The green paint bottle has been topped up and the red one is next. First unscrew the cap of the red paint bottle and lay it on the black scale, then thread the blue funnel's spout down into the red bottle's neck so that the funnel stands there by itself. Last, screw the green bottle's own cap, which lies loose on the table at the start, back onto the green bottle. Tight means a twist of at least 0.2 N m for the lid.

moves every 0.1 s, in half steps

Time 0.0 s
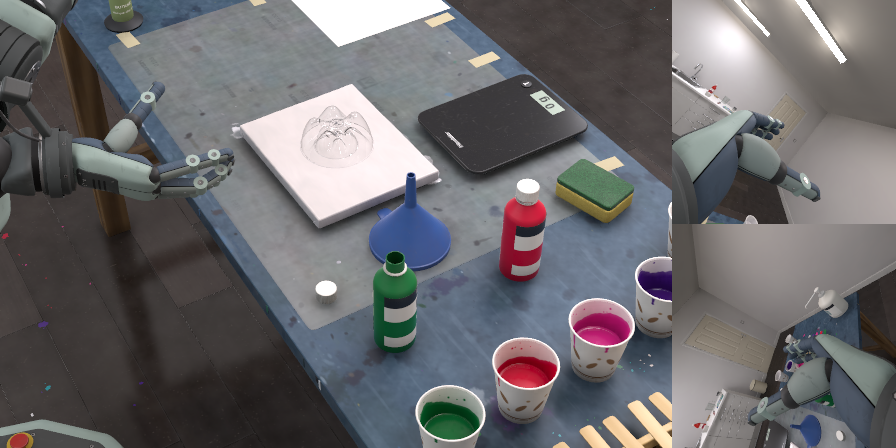C543 R459668461572486568567536436081t513490603i518589604m503590605r489590602e371654391 L487637550572483433436522426081t513510603i518411604m503411605r489410602e408687609

R496502498 L494500498
L506514492508502504500t500497501i500503501m500504500r500504500
L522534482520504506500t500493501i500507501m500507500r500507500
L541556475534508513500t500490501i500510501m500510500r500510500
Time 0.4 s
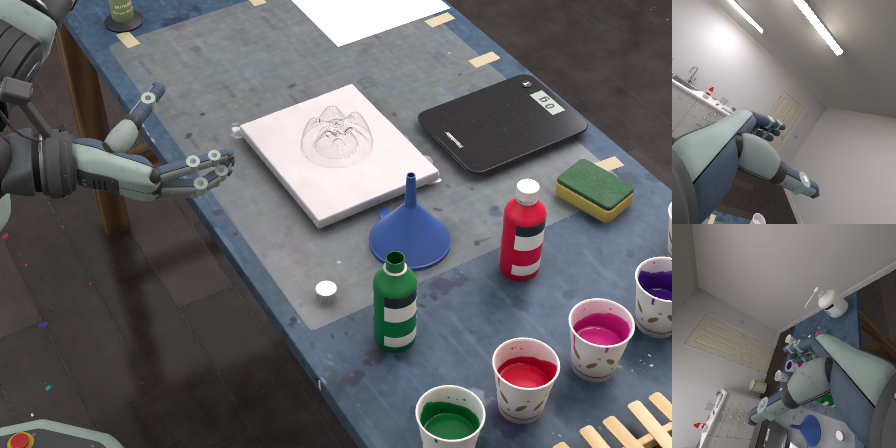C543 R459669461572486568567536436081t513490603i518589604m503590605r489590602e372654391 L491643548571492430434527430077t513506604i518416606m503415605r490415602e409688610

L559576469546510517500t500489500i500511500m500511500r500511500
L569588465554512519500t500494500i500505500m500503500r500506500
L573592461556512519500t500489501i500505501m500503500r500506500
L573592461556512519500t500498500i500501500r500501500
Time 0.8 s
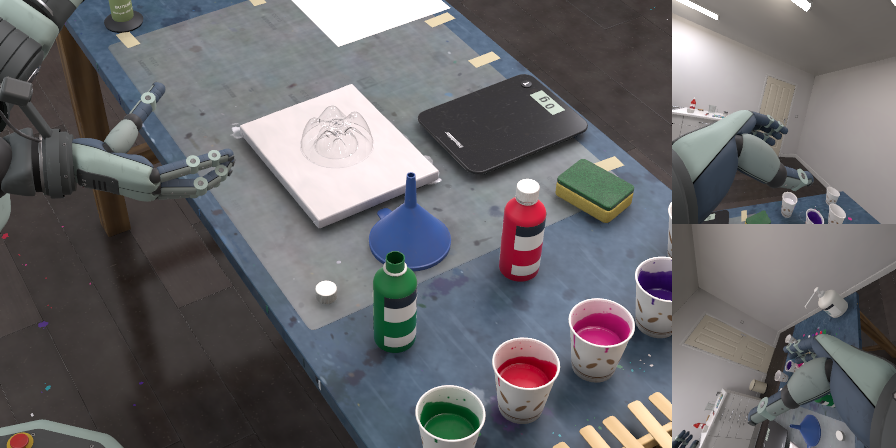C543 R459669461572486568567536436081t513490603i518589604m503590605r489590602e371654391 L506663541563529428424540449059t513495605i518424606m503422605r490424602e412688608

L573590461556512519500t500497500i500503500m500505500r500504500
L575592459556512519500m500505500
L573592459554512519500t500496500m500502500
L573592459554510519500t501481498i500509500m500505500
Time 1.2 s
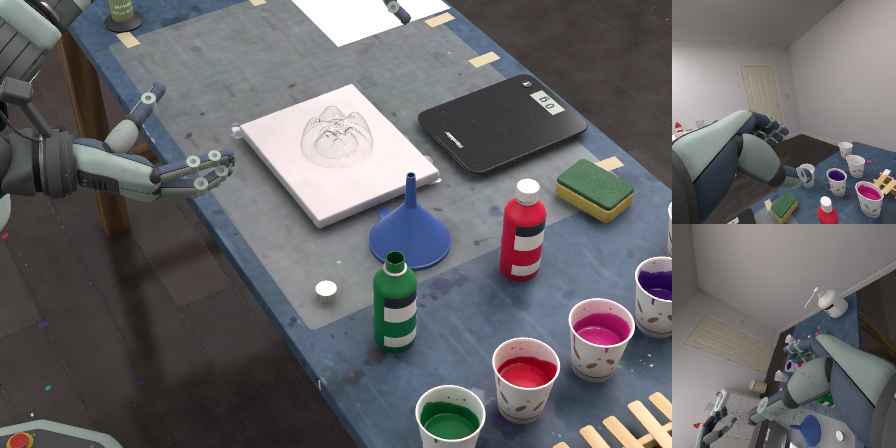C543 R459669461572486568567536436081t513490603i518589604m503590605r489590602e371654391 L522684534550564442414544474053t513492605i518427606m503426605r490427602e421681599

L573592459556510519500t500501500i500500499m500501500
R494500498 L571592457556512519500i500499500
L571594457554512519500t499510500e578486388
L571596457554510519500i500499500e581502370
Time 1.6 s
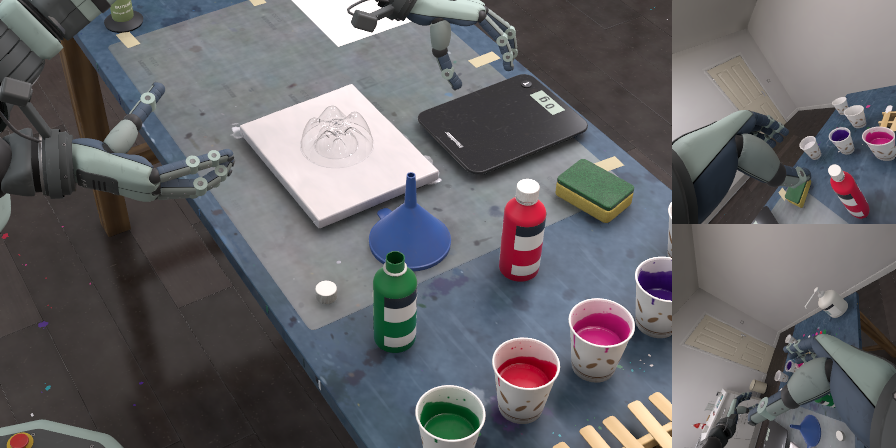C543 R458669461572486568567536436081t513490603i518589604m503590605r489590602e371654391 L538705527534589470407536499053t513493605i518427606m503428605r490427602e435673580

L573600457554510519500e577518345
L565592459542510515500e565536345
L553584465526506509500e553556363
L542576475516502504500e542578377
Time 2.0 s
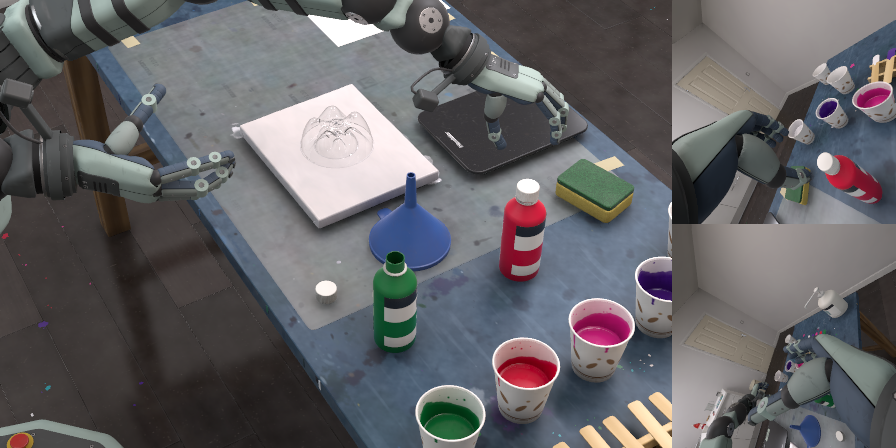C543 R459669461572486568567537436081t513490603i518589604m503590605r489590602e371654391 L552724520524597494404524513053t512494604i518428605m503428605r490427602e448677552

L532568483508500502500e532588393
L520552486e522592414
L504524488500500500500e509568440
Le507540472
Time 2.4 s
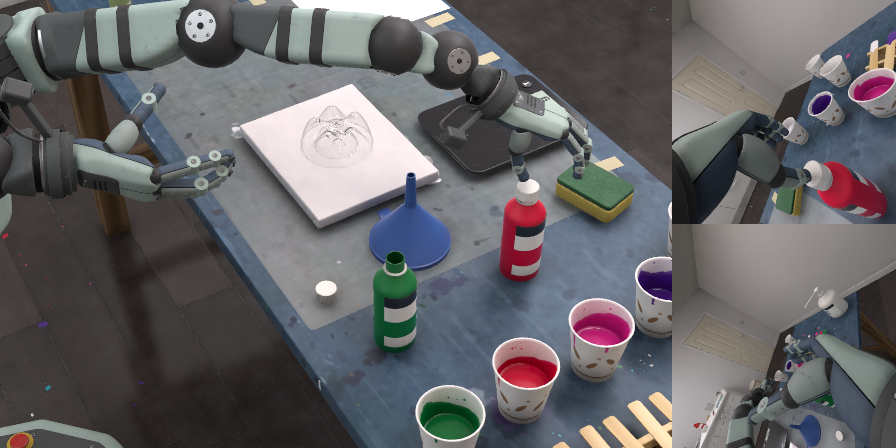C543 R459669461572486568567536436081t513490603i518589604m503590605r489590602e371654392 L559733517522598497404522515053t512494604i518428605m503428605r490427602e452689535

L482498502
R494500500
hold
L482506504t500498500i500502500m500502500r500502500
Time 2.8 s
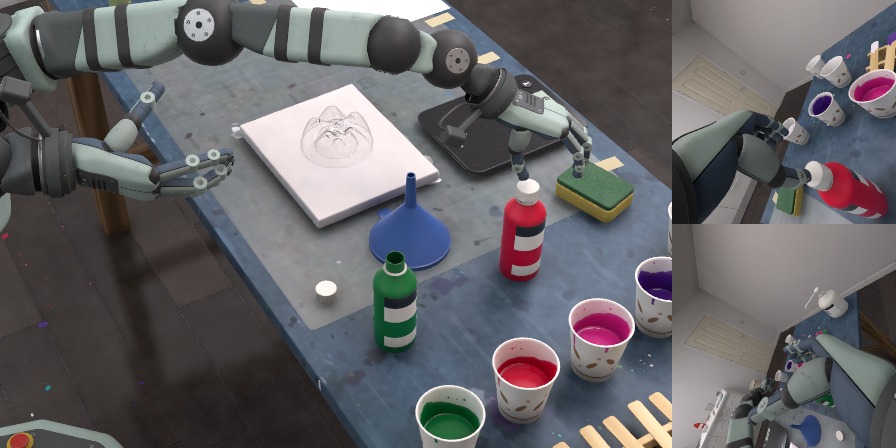C543 R459669461572486568567536436081t513490603i518589604m503590605r489590602e371654392 L559733517522597496404523514053t512494604i518428605m503428605r490427602e451688535

L476518506500498498500t500494500i500505500m500505500r500505500e506518516
L468524503i500505500e503510536
L464528505500500498500t500495500i500505500m500505500r500505500
L466530503t500496500i500505500m500505500r500505500
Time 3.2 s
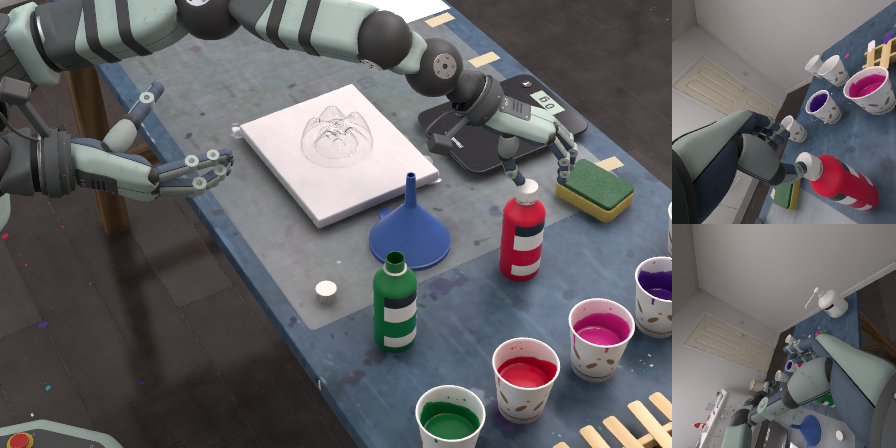C543 R458668461572486568568536436081t513490603i518589604m503590605r489590602e371654392 L554735517525597496404525514037t513483604i518433605m504433605r490433602e451685544

L474534501t500498501i500505500m500505500r500505500
L480536500t499500501i500505500m500505500r500505500
L486534500t499503502i500505500m500505500r500505500
Lt500505503i500505500m500505500r500505500
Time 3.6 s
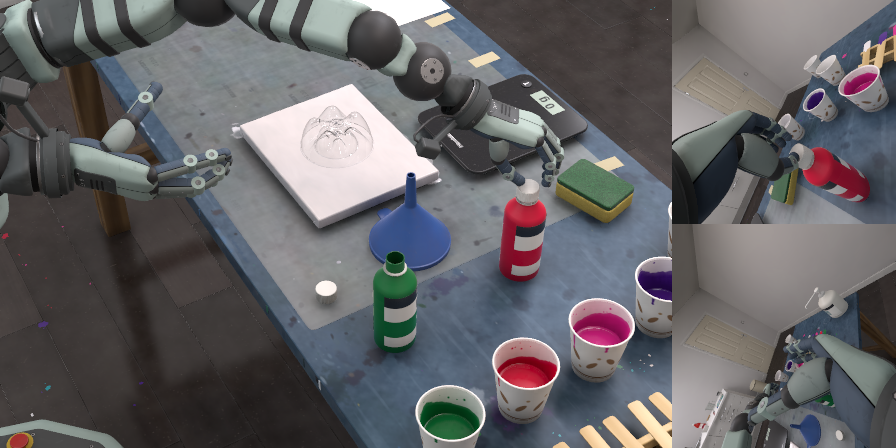C543 R458668461572486568568536436081t513490603i518589604m503590605r489590602e372654392 L552737518525597496404525514018t512470601i518439605m504439605r490439602e450684549

Lt500506503i500505500m500505500r500505500
Lt500506503i500505500m500505500r500505500
Lt500506503i500505500m500505500r500505500
Li500505500m500505500r500505500
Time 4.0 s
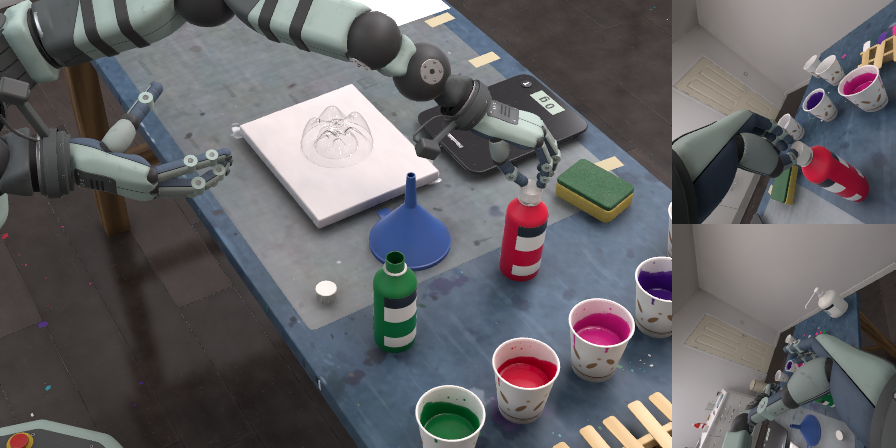C543 R458668461572486568567536436081t513490603i518589604m503590605r489590602e372654392 L552737518525597495404525514008t513466601i518445605m504445605r490445602e450684549

Lt499507503i500505500m500505500r500505500
Lt499507504i500505500m500505500r500505500
Lt499507504i500505500m500505500r500505500
Lt499507504i500506500m500505500r500505500
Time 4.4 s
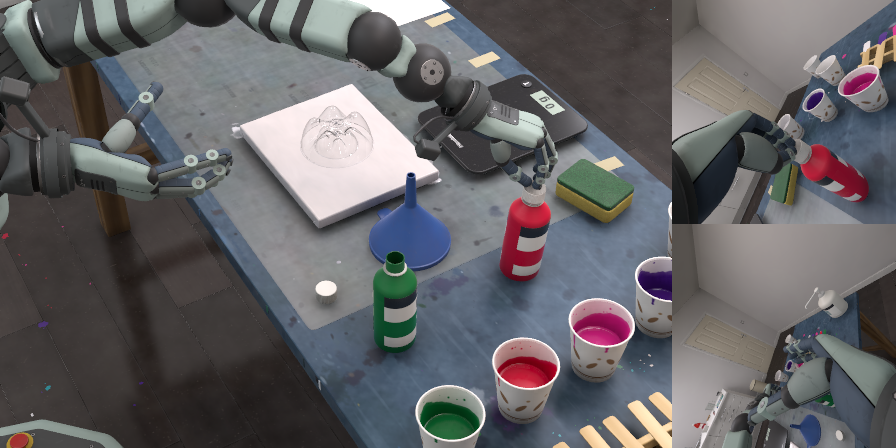C543 R458668461572486568567536436081t513490603i518589604m503590605r489590602e372654392 L552737517525597495404526514000t514462601i518451606m504450606r490451602e450684549

Lt499506504i500506500m500506500r500505500
Lt499505503i500506500m500506499r500505500
Lt499504503i500505499m500507499r500505500
Lt499502502i500505499
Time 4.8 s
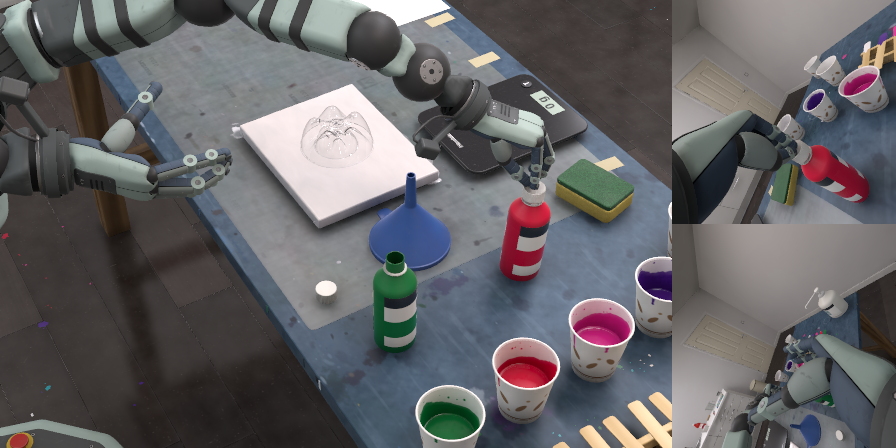C543 R458668461572486568567536436081t513490603i518589604m503590605r489590602e372654392 L552736517525597495404526514000t513462603i518454606m503455606r490456602e450684549

hold
Lt500502500i499506498
Lt501494497i499511496m500505497
Lt502487494i498515494m500507496
Lt502485493m501507496
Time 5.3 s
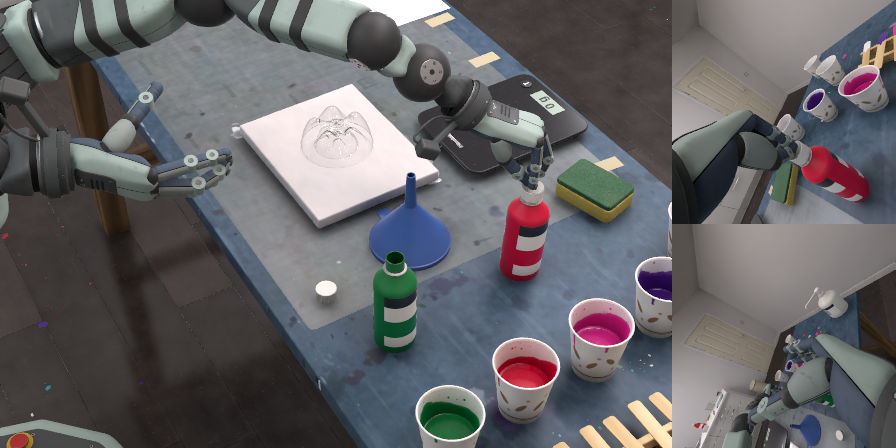C543 R458668461572486568567536436081t513490603i518589604m503590605r489590602e372654392 L552737517525597496404526514000t512460602i516456606m503458604r490458602e450684549

Li499514494m501506498
Lt503487494
hold
hold
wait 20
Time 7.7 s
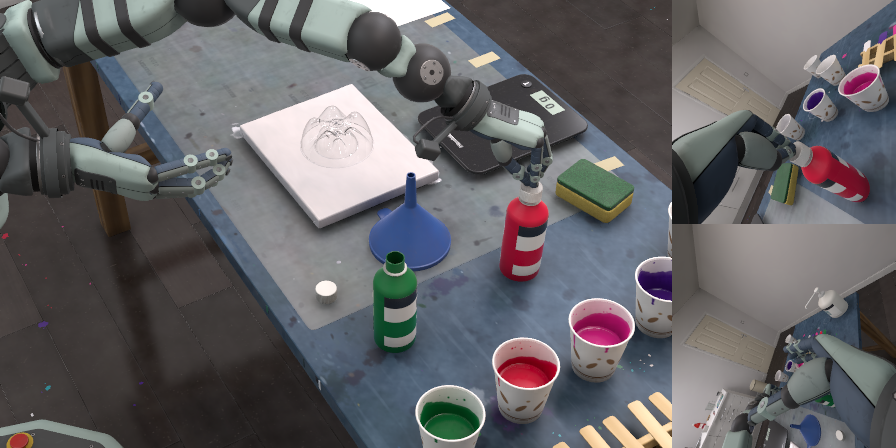C543 R458668461572486568567536436081t513490603i518589604m503590605r489590602e372654392 L552737518525597496404526514000t512460602i514455606m504459604r490458602e450684549

L494508500t503487494m500503498
L494490500t502499499i503506498m500494501r499491501
L500480498t501520503i502489501m500482502r499478501
L500474498t501531502i502476500m499472502r500475500
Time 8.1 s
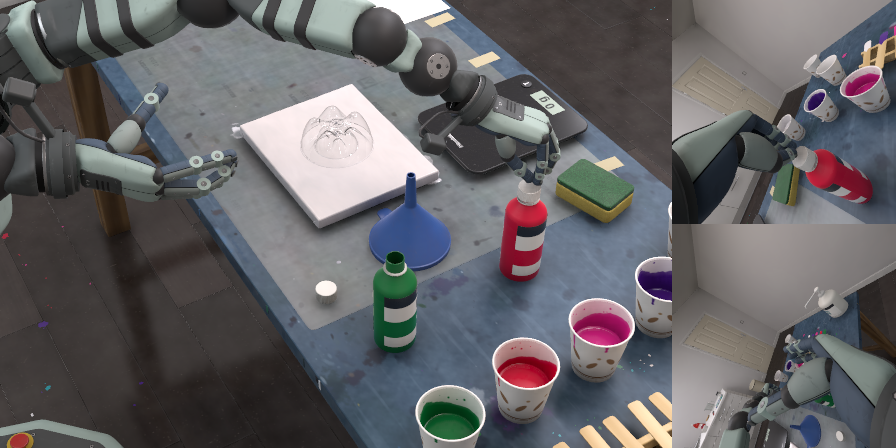C543 R459669461572486568567537436081t513490603i518589604m503590605r489590602e371654392 L553735517523597496404524514005t513468604i516452606m503449605r489445604e450683547

L494484500t500531502i501476500m500478501r501477499
L492494500i501481499m500485500
Li501490499m500492499
hold
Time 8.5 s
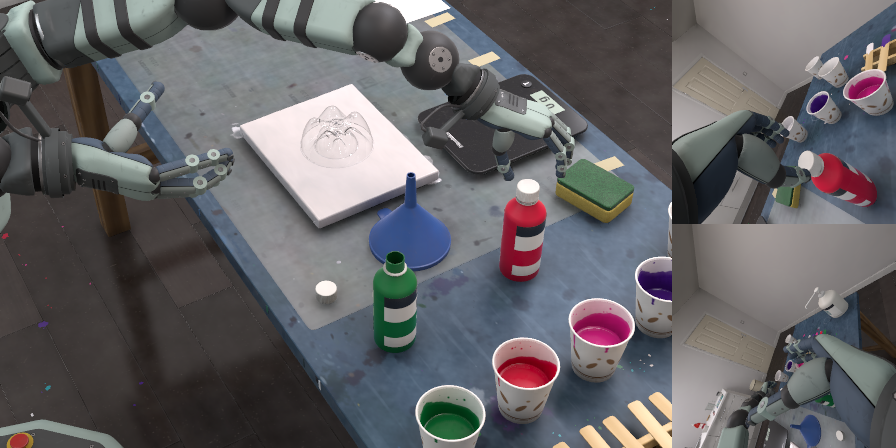C543 R459668461572486568567536436081t513490603i518589604m503590605r489590602e371654392 L554733517524597496404524514052t512494605i517428606m503429606r490427602e450683546

hold
hold
L488520500
L488538500
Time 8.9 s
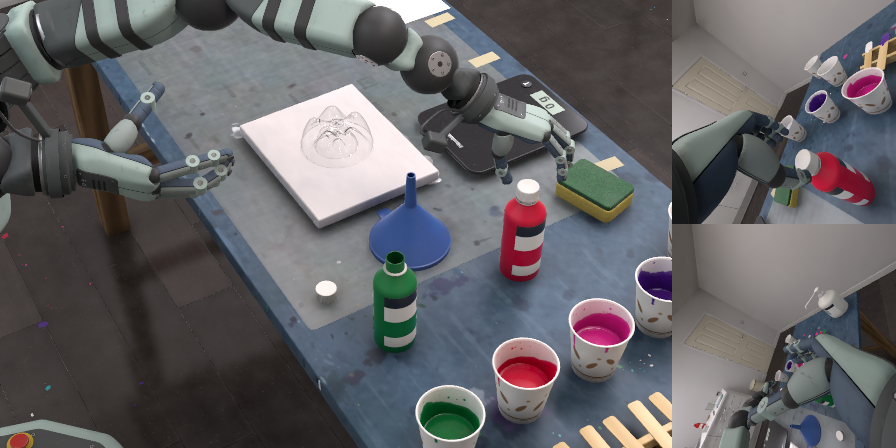C543 R458668461572486568567536436081t513490603i518589604m503590605r489590602e371654392 L553735517524597496404524514055t512495605i518427606m503427605r490427602e450683546

L490542502
L492530500
L492514500
hold
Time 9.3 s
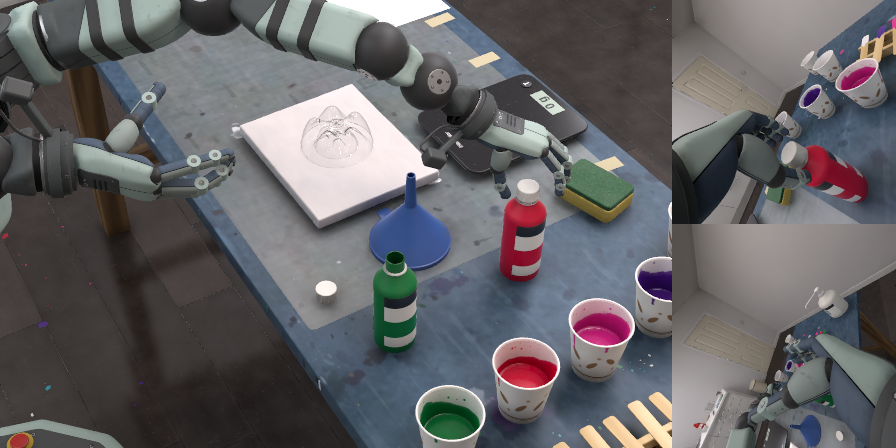C543 R459669461572486568567536436081t513490603i518589604m503590605r489590602e371654392 L553741517524597496404524514055t512495605i518427606m503427605r490427602e451685547

L490502500
hold
Lt500498500m500502500r500502500
Lt500495500i500504500m500505500r500505500
hold
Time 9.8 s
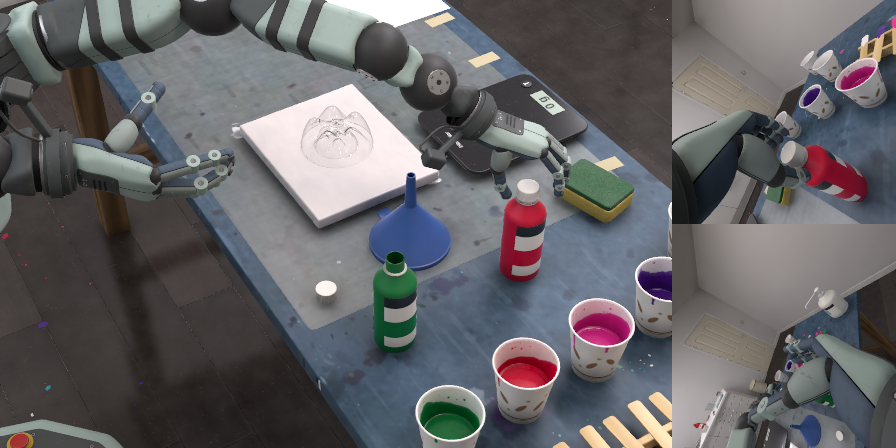C543 R459669461572486568567536436081t513490603i518589604m503590605r489590602e371654392 L553741517524597496404524514050t512492605i518429606m503430605r490430602e451686547

Lt500496500m500505500r500505500
Lt500496500i500504500m500505500r500505500
Lt500496500i500504500m500505500r500505500
Lt500496500i500505500m500505500r500505500
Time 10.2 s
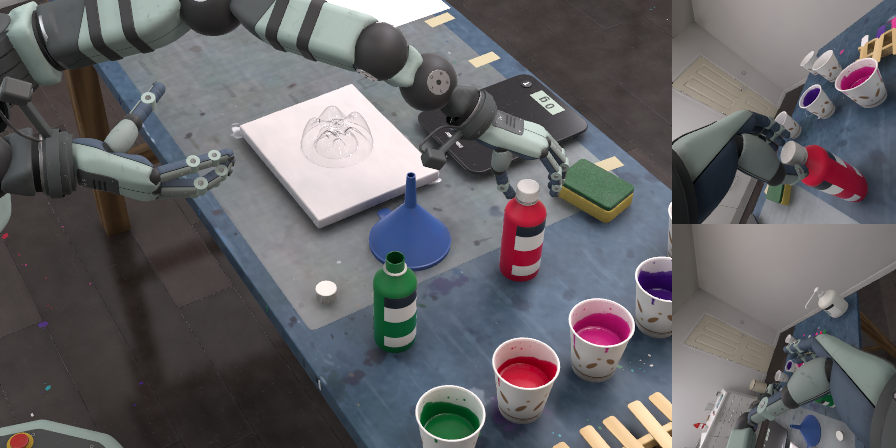C543 R459669461572486568567536436081t513490603i518589604m503590605r489590602e371654392 L553741517524597496404524514040t512488605i518433606m503436605r490436602e451686547

Lt500496500i500505500m500505500r500505500
Lt500496500i500506500m500505500r500505500
Lt500495500i500506500m500505500r500505500
Lt500495500i500506500m500505500r500505500
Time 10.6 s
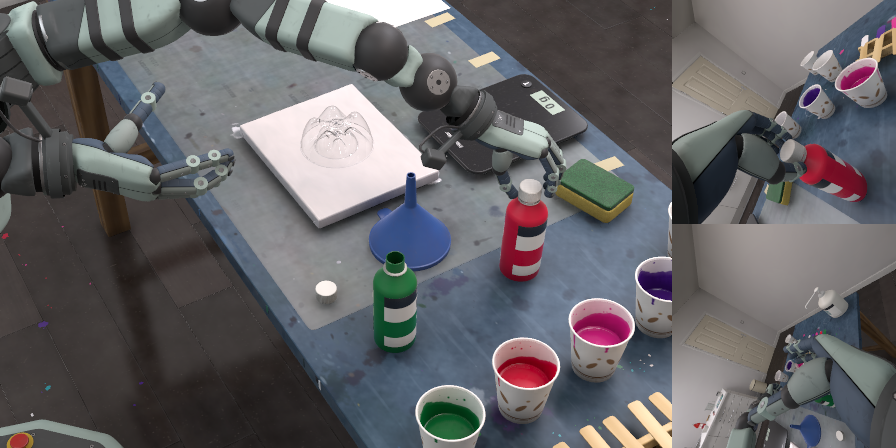C543 R459669461572486568567536436081t513490603i518589604m503590605r489590602e371654392 L553741517524597496404524514030t512484605i517440606m503442605r490442602e451686547

Lt500495500i500506500m500505500r500505500
Lt500495500i500507500m500506500r500505500
Lt500499500i500502500m500506500r500505500
Lt501494499i500504499m500501499r500506500
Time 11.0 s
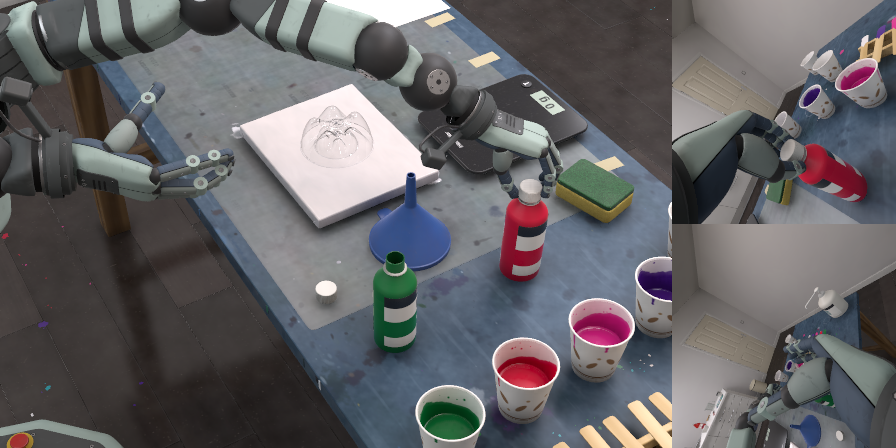C543 R459669461572486568567536436081t513490603i518589604m503590605r489590602e371654392 L553741517524597496404524514025t512483605i518444606m503447606r490447602e451686547

Lt501486497i500507498m500502499
Lt502478494i500510497m501503498
Lt502477493i499512496m501505498
Lt503477493i499514495m501507497
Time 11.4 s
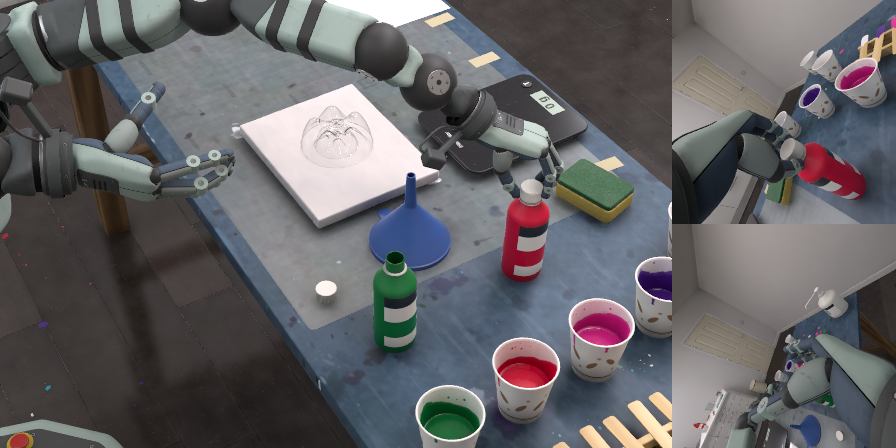C543 R459669461572486568567536436081t513490603i518589604m503590605r489590602e371654392 L553741518523597496404524514022t512480604i518444606m504446606r490451602e451686547

Lt502479494r500501500
hold
Li499514496
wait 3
L490498500
L488498500
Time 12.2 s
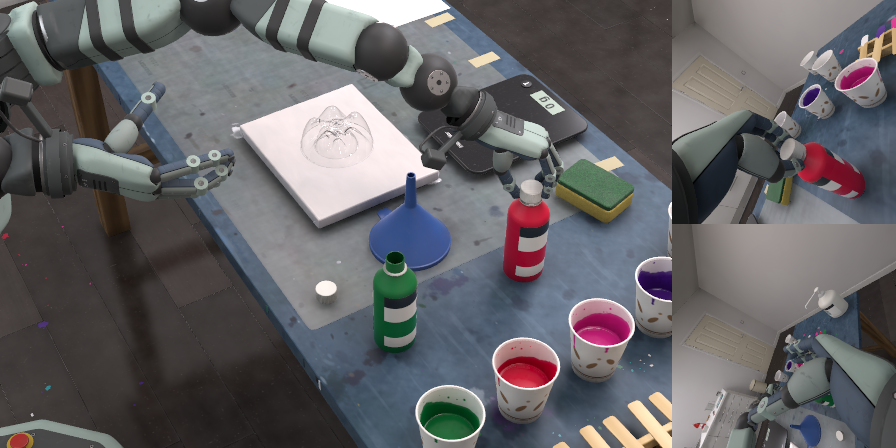C543 R459669461572486568567536436081t513490603i518589604m503590605r489590602e371654392 L553741517524597496404524514022t512480605i517445606m504446605r490452602e451685547

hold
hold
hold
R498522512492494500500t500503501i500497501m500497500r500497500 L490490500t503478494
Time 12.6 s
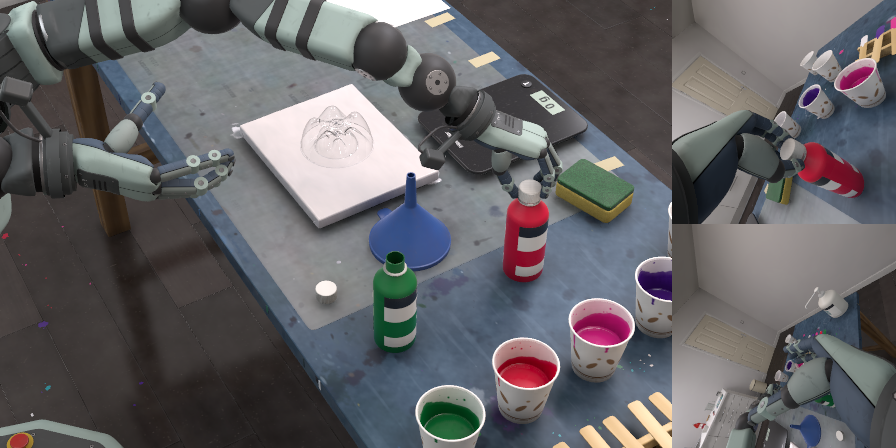C543 R459669461572486568567536436081t513490603i518589604m503590605r489590602e371654392 L553741517524597496404524514022t512480605i517445606m504446605r490452602e451685548

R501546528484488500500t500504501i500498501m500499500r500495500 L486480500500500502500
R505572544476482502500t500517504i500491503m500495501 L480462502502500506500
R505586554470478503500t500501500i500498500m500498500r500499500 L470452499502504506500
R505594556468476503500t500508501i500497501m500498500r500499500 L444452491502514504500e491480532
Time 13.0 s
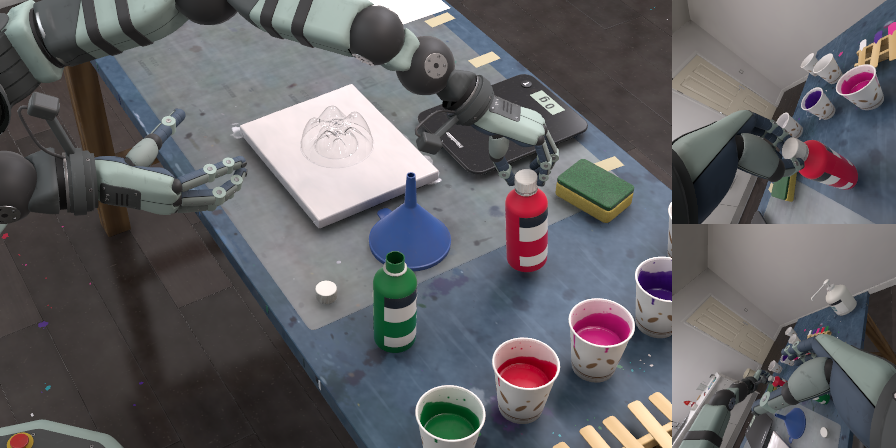C543 R460682470564499577574527439072t512499606i518582607m503586606r490585602e380657393 L551734517521598497403521516020t512479605i517444606m504448604r490452602e449680548

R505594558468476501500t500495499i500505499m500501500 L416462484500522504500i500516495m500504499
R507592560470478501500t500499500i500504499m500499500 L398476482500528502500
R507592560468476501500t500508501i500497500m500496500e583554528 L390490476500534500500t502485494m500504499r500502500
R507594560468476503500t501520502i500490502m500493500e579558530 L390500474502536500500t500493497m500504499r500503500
